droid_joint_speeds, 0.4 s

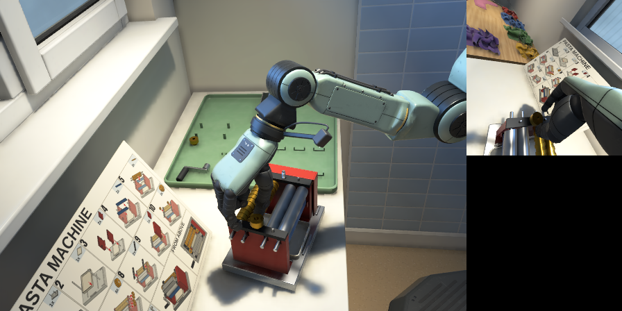R joints -67 27 92 12 -83 -17, 279 619 157, 0 0 -100, 6 100 0, 17, tips 16 31 149, 20 81 150, 8 52 89, -14 48 80. Torso joints 689. Base. Camera -212 913 720, 70 -40 -59, -56 -82 -11

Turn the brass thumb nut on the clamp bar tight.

[-0.10, 0.00, -0.01, -0.06, 0.02, 0.09, 0.88, 0.007, 0.003, -0.001, 0.000, 0.000, 0.000, 0.000, 0.000, 0.000, 0.000, 0.000, 0.000, 0.000, 0.000, 0.000, 0.002]
